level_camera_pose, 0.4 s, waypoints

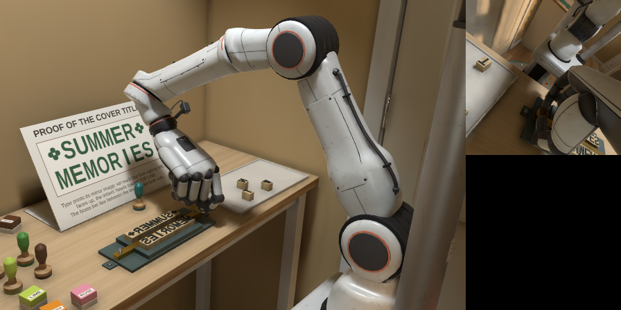R -64 543 1004, -1 100 0, 79 0 -61, 8, tips 24 46 154, 26 86 155, 9 64 89, -14 61 80, -31 60 72. Base. Camera 571, 2 37 93, 100 -5 0
R484636501499600500579500439008t500500500i500500500m500500500r500500500l500500500 B500500500

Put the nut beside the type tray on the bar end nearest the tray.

R484637501499600500579501439000t502507497i501492496l501499500
